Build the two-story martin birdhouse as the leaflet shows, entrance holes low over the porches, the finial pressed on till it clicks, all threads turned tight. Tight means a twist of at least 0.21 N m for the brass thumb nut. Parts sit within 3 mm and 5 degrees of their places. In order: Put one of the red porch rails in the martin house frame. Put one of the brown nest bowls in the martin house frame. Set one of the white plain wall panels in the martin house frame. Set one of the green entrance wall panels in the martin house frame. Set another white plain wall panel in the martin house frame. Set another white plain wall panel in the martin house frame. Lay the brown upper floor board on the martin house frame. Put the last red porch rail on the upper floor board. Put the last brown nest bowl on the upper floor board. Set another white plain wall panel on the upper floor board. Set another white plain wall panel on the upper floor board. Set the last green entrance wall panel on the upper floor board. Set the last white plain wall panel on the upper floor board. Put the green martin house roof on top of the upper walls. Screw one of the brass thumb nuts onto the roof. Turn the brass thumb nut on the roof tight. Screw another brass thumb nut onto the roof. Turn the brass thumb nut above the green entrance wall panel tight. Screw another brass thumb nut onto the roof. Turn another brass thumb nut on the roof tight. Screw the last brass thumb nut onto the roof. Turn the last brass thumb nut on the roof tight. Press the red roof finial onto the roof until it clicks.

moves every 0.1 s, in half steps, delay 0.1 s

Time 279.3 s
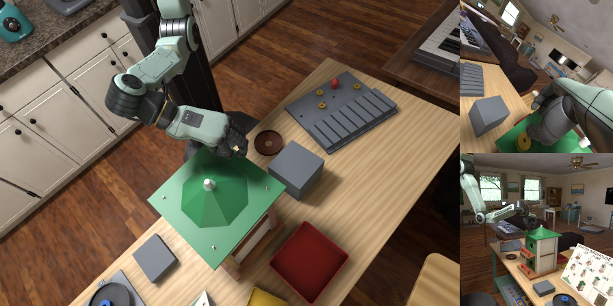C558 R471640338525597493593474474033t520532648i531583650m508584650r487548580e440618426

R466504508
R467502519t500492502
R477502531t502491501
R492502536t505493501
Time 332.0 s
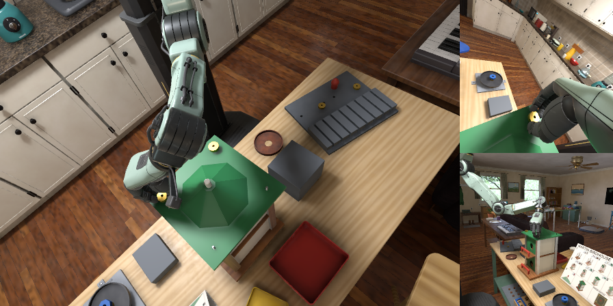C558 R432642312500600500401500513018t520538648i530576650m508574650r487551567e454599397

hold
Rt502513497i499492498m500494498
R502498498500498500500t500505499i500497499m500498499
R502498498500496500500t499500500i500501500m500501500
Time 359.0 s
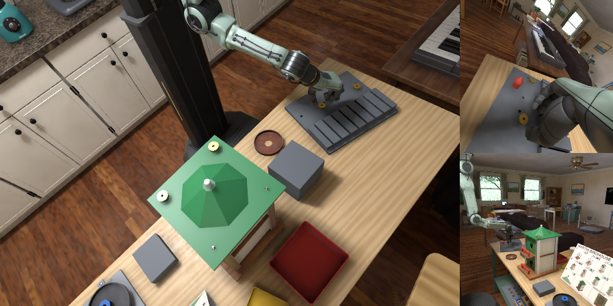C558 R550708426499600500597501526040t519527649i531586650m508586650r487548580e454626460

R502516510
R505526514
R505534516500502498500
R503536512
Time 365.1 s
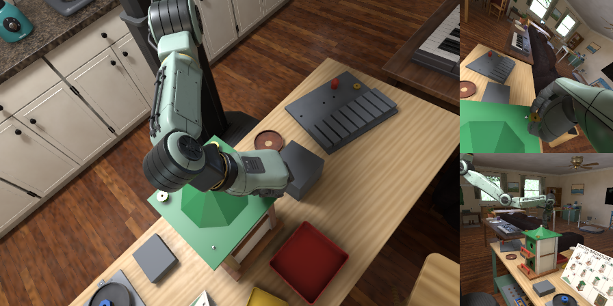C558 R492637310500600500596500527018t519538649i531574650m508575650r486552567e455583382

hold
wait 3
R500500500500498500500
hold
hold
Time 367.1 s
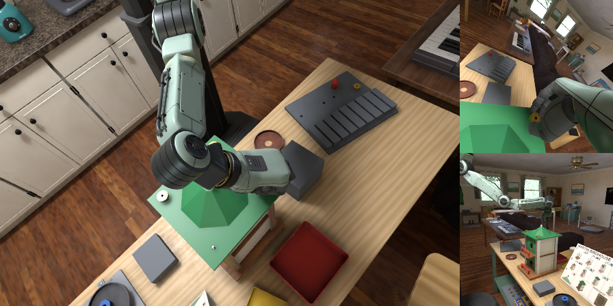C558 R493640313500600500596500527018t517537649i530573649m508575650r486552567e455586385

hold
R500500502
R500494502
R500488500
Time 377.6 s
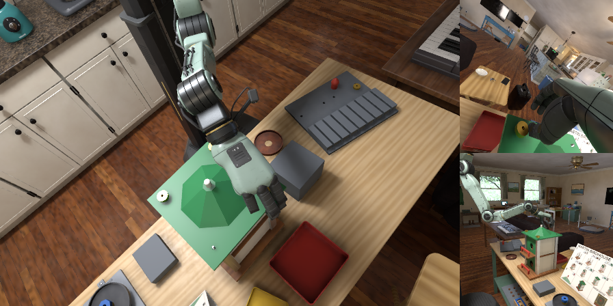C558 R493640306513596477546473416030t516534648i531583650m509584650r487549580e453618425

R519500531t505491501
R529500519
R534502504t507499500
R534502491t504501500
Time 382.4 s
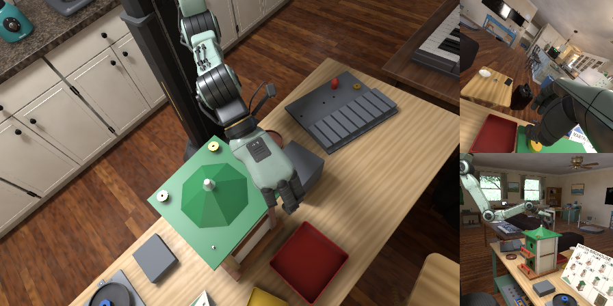C558 R502640305512597478547475415033t522532648i531583650m509584650r487549580e457615421

R473498487t498497501
R472502497
R472504509t499497500
R475504521t499496500
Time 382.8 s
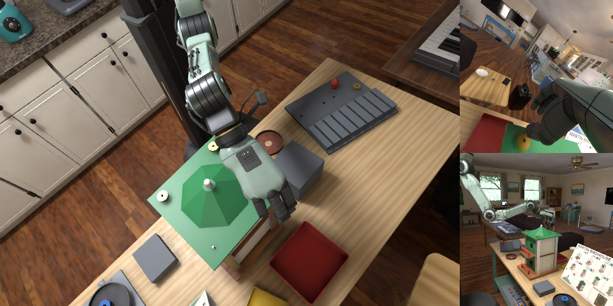C558 R496639302512597478547474415033t520532648i531583650m509584650r487549580e455615420

R481504531t499494501
R490504536t500491502
R506502538t502490502
R519502531t504492501
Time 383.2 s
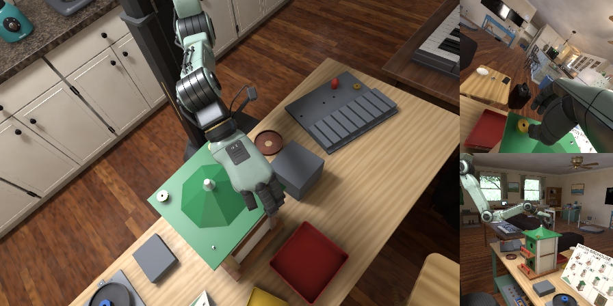C558 R492640308512597477547474415035t515530649i531583650m509584650r487549580e453618426

R531502519t506496501
R534502504t506500500
R534502491t505502500
R531502479t505505500
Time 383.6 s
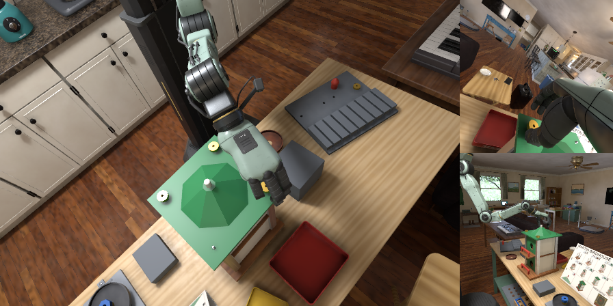C558 R498640312512597478547475415044t518520649i531583650m509584650r487549580e455618427

R523502469t504508499
R510500464t501510499
R496498464t498510499
R483496471t497506499
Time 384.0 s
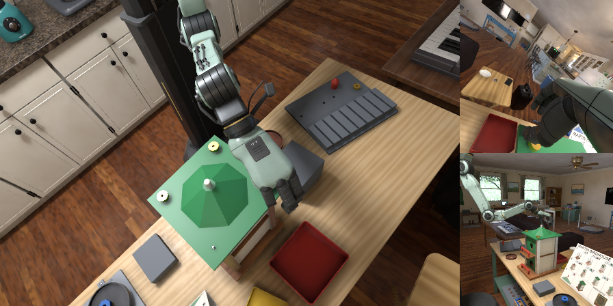C558 R502640305512597478547475415037t524528649i531583650m509584650r487549580e457615421

R473498483t496503499
R470500497t497499500
R470502511t498497501
R475502521
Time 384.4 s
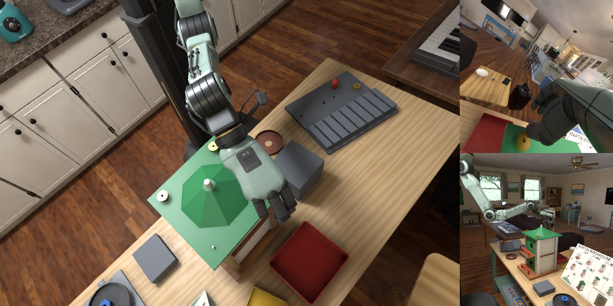C558 R497640302512597478547475415033t520532648i531583650m509584650r487549580e455615420

R483504531t500495501
R492504536t501492501
R506504538t502490501
R513504533t504490502
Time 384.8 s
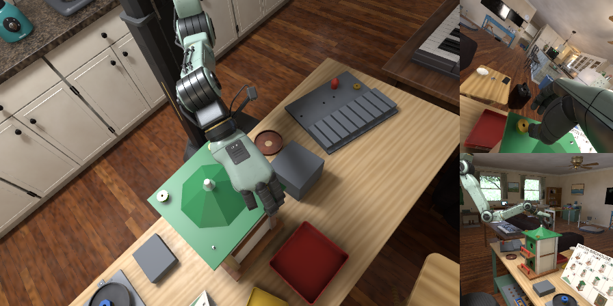C558 R492640308512597477547474415033t516532648i531583650m509584650r487549580e453618426

R505502522t506494501
R490500508t504499501
R486502501t501502500
Rt499504500
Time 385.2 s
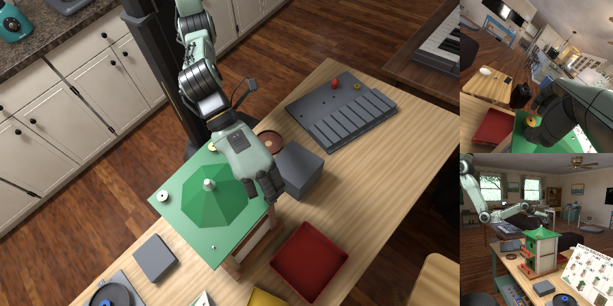C558 R492640312512597477547474415040t521525649i531583650m509584650r487549580e452619429

Rt498504499
hold
hold
hold
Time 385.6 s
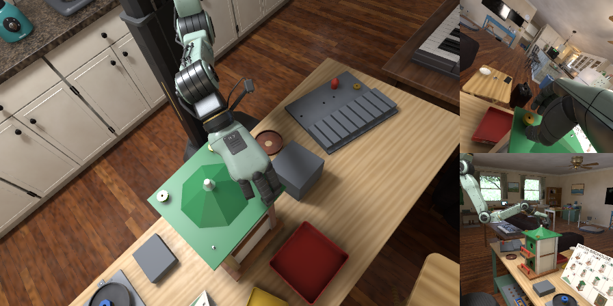C558 R492640312512597478547474415036t520529649i531583650m509584650r487549580e452619429

Rt500499500
hold
hold
hold
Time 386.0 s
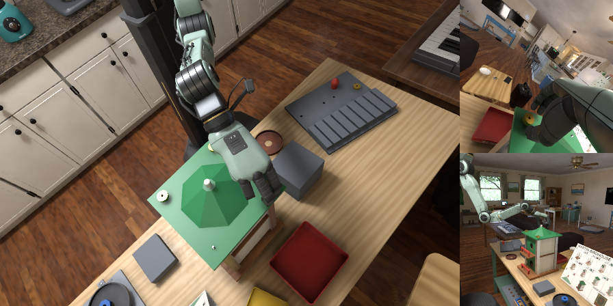C558 R492640312512597478547474415036t519528649i531583650m509584650r487549580e452619429

hold
R502500500502488500500t500501500i500497500m500498500
R502500498504474502500t500503500
R502502496506456506500t501515497i499492498m499493498r500500498
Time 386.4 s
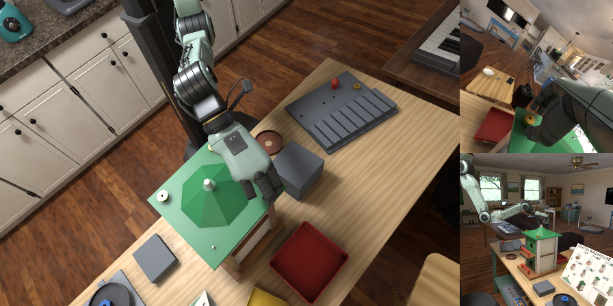C558 R492640312513597479552475418035t519529649i531582650m509583650r487549580e452619428

R504502494506438508500t500502500i500499500m500498500r500500501
R506500496508430508500i500501500m500501500r500500501
R506500496508426510500m500502501r500500501
R506502498506426510500
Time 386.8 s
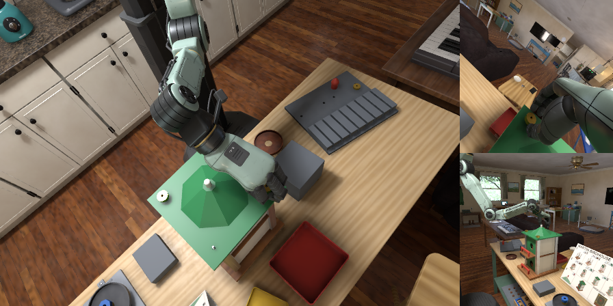C558 R493641312513599492589485456030t519532648i531580650m508581650r487548580e450609409

R504500502504428510500
R502500504502432510500
R502500504502436510500
R502500502501438512500
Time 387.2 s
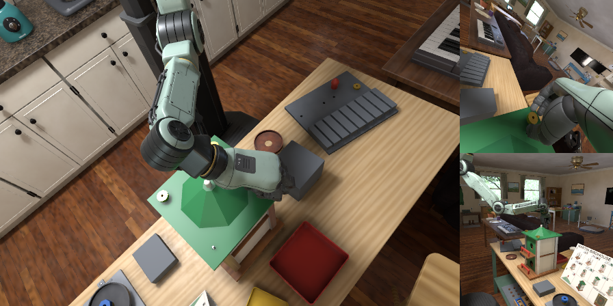C558 R493642313508600500599492506030t520531649i531580650m508581650r487549580e452594391

R502500502499440512500
R502498504498448508500
R502498504498460506500
R498498502498476504500
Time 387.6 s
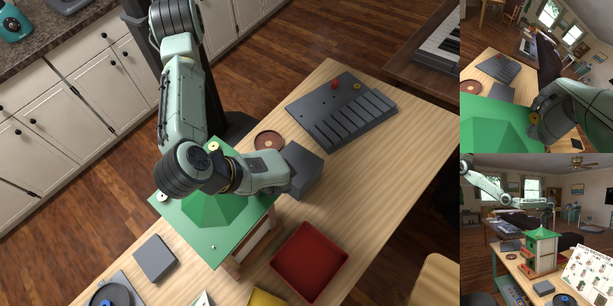C558 R494642313501600500590499544030t520531649i531580650m508581650r487549580e457579380

R498498502500490502500
hold
hold
hold
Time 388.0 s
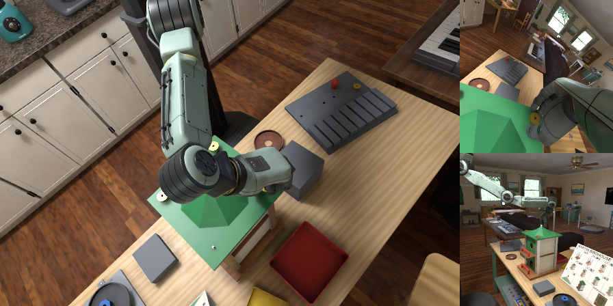C558 R493641314501600500587499549030t520531649i531580650m508581650r487549580e457577379

R502500500500504502500t500503500i500497500m500497500
R502500500500508502500t500505500i500495500m500495500
R500500502500516502500t500505500m500495500
R500500502500528500500t500504500i500495500m500495500
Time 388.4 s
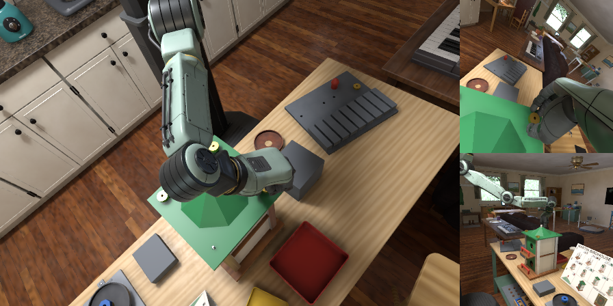C558 R493641313499600500590500544024t520534649i531577650m508577650r487549580e457578380

R500502502500540500500t500502500i500499500m500499500
R500502500500550500500t501509498i499497499m500497498r500500498
R498502500500558500500t503516496i499495498m500494497r500500496
R498500500500566500500t503518495i499493498m500492497
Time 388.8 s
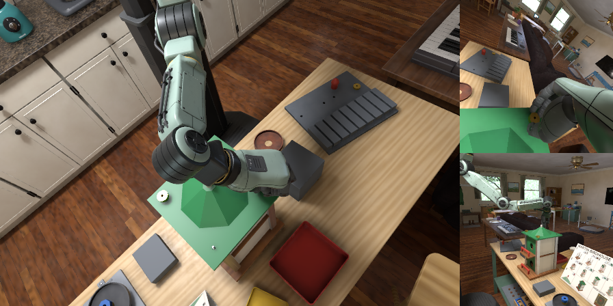C558 R493642313499600501599501513020t519536649i531575650m508576650r487549579e455589388

R500500500498572500500t503517495i499492498m499490497r500500496
R500500502498576500500i499491498r500500497
R500500502498576500500r500500497
R500500500498576500500r500501497
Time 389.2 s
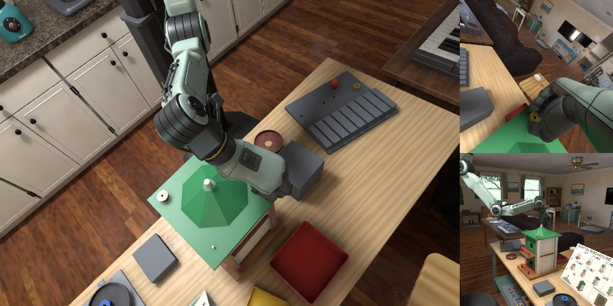C558 R493642314499600501588501452019t519537648i531575650m508575650r487549574e454606406

R500500500498576500500
R500500502500574500500t502517495r500501497
R500500502500572502500
R500500500500570502500r500501497
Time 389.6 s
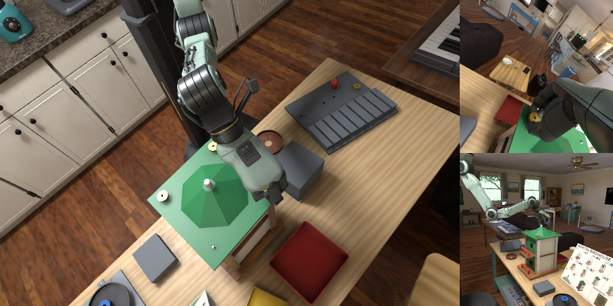C558 R493642314500600501548501412019t520537649i531575650m508575650r487550570e457613417

R500500502498570502500
R500500502498570502500
R500500502500568502500i498491497r500501499
R500500502500568502500
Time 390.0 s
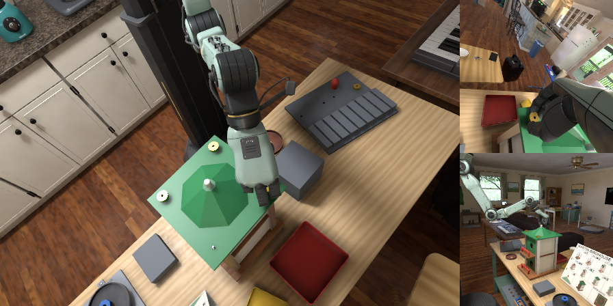C558 R494642314500600500497500400018t520537649i531575650m508575650r487551568e463614420

R500500502500572502500
R500500502500574500500
R500500502502576500500
R500500502502578502500
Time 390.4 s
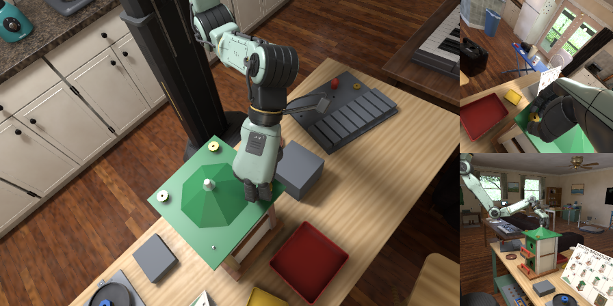C558 R494642314500600500450500413018t520537649i531575650m508575650r487551568e468611418

R500500502500578502500
R500500502500578502500
R500500502502576500500
R500500502502564500500
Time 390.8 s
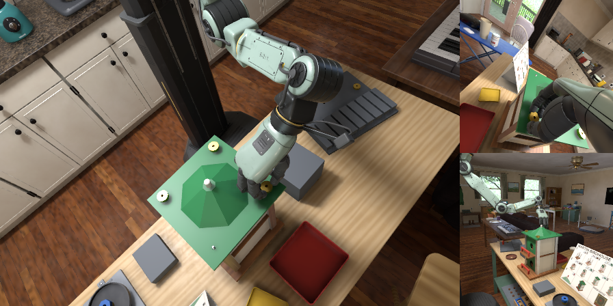C558 R494642314500600500407500463018t520537649i531575650m508574650r487551568e480598404

R498500502502544502500
R498498502500524500500
R498498502500510500500
hold
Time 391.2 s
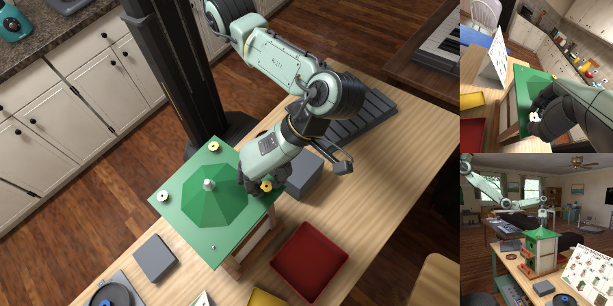C558 R494642314499600500401499485018t521537649i531575650m508574650r487551568e483591398

Rt500517495m500493497
hold
Rt500509498i499496499m500496499
R500500502500494498500t501500500i500499500m499500500
R500500502500488498500t500499500i500501500m500501500
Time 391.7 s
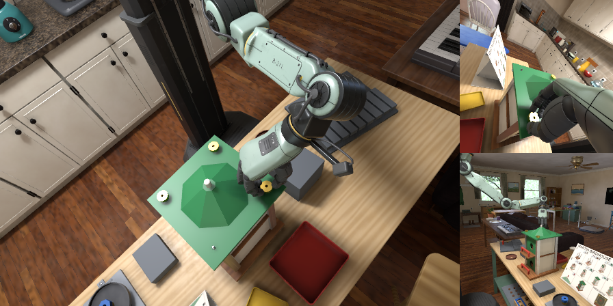C558 R494642314499600500401499484020t521536649i531575650m508574650r487551568e483591398

R500500502500482500500
R500500502500466500500t499500500i500501500m500501500
R500500500500444498500t500499500i500501500m500502500
R500500500500430500500t500496500i500504500m500505500r500500501
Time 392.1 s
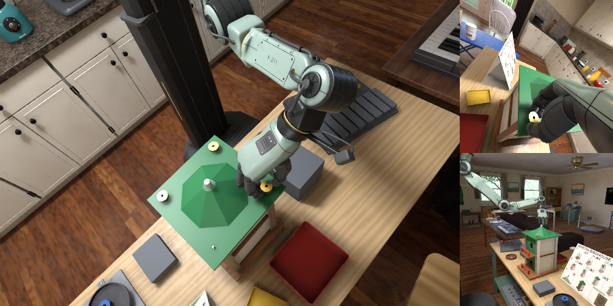C558 R494642314500600500409500459023t521535649i532577650m507576650r487551568e480599405

R500500502500424500500t499497500i499505500m500505500r500498505
R498500502500422500500i499503500r500499506
R498500500498422500500m501501500r500499506
R500500498498422498500r500499506
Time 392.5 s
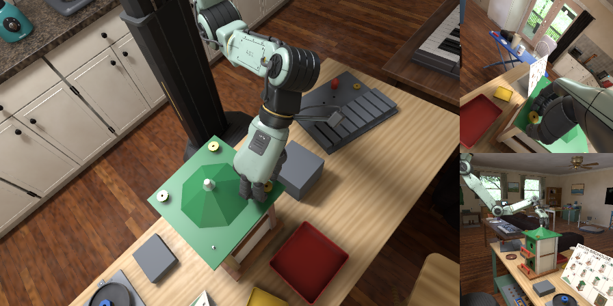C558 R494642314499600501441500419030t520532649i531581650m507580650r487550573e473608413

R498500498500424498500r500499505
R498500500500426498500r500499504
R500500500500428498500
R500500500500430498500
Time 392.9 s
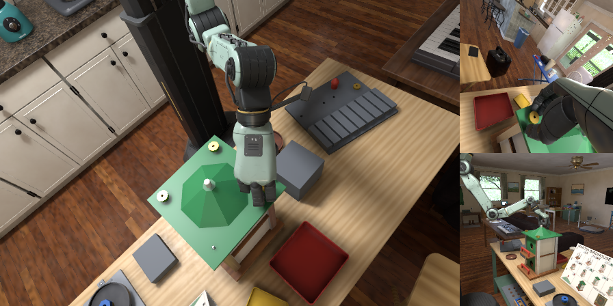C558 R494642314498600500501500400030t520531649i531581650m509580650r487549579e462614420

R500500498500430498500r500500501
R500500498500430496500
R498498498502430496500
R498498498502430498500
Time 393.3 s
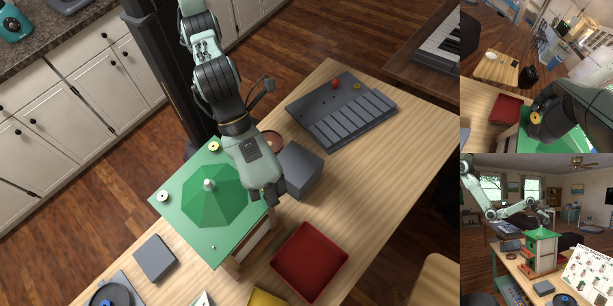C558 R493642314499600500552500415030t520531649i531581650m509580650r487549580e457613417

R500500498502428498500
R500500500502426498500
R500498498502426498500
R498498498502426498500
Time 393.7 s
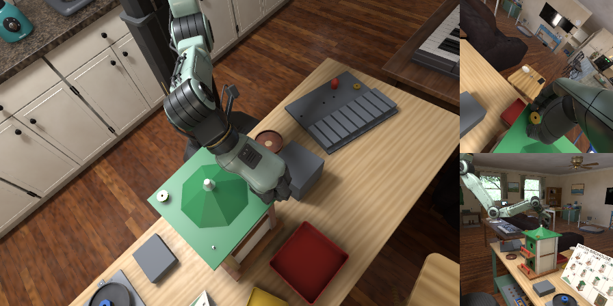C558 R493642314499600500590501456030t520531649i531581650m509580650r487549580e454606405

R500498498502426498500
R500498500502428500500
R500498500502432500500
R500498500502440500500
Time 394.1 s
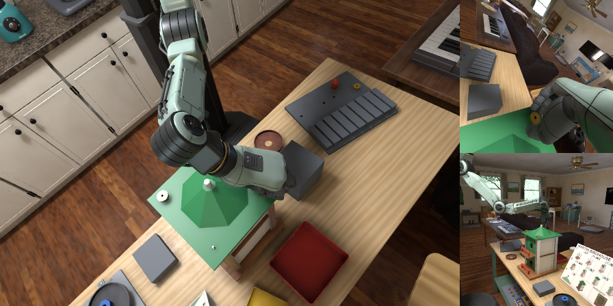C558 R493642314499600500600501509030t520531649i531581650m509580650r487549580e454593391

R500498500502446500500
R500496500502452500500
R500496500500462500500
R500498500500476500500
